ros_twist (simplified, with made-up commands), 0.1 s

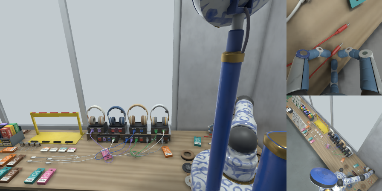R 637 -120 11, 8 43 -90, 94 27 21, 21, tips 0 -18 133, 16 9 133, -16 9 133. Base. Camera -516 375 784, 94 7 -33, 6 -100 -4

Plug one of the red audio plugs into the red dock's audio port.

twist: {linear: {x: 0.001, y: 0.006, z: -0.036}, angular: {x: 0.00, y: 0.00, z: 0.00}}
gripper: {position: 0.020}
thumb: {thumb_x: 0.000, thumb_y: 0.000, thumb_z: 0.000}
index: {index_x: 0.000, index_y: 0.000, index_z: 0.000}
middle: {middle_x: 0.000, middle_y: 0.000, middle_z: 0.000}
cmd_vel: {linear: {x: 0.000, y: 0.000}, angular: {z: 0.00}}
